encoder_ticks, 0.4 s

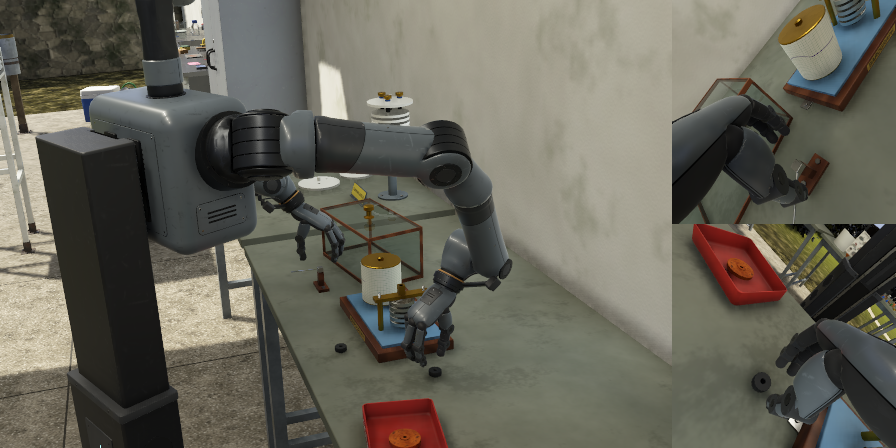R joints 74 50 -125 69 -45 70 19, 425 -260 44, 0 0 -100, -98 18 0, 35, tips 16 21 123, 26 72 125, 6 72 124, -13 40 66. L joints 33 66 -60 102 75 -33 -15, 549 225 92, 0 0 -100, -62 78 0, 64, tips 17 -6 124, 27 -87 125, 6 -87 124, -16 -87 121. Torso joints 831. Base. Camera -629 -1216 837, 61 71 -34, 74 -67 -6
2891,2614,622,2829,1541,2840,2264,35,16,21,123,26,72,125,6,72,124,-13,40,66,2424,2800,1370,3208,2906,1674,1874,64,17,-6,124,27,-87,125,6,-87,124,-16,-87,121,831,0,0,2048

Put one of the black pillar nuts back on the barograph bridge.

2886,2618,623,2828,1540,2836,2260,35,16,21,123,26,72,125,6,72,124,-13,40,67,2424,2800,1370,3209,2906,1673,1875,64,16,-7,124,27,-87,125,6,-87,124,-16,-88,121,831,0,0,2048
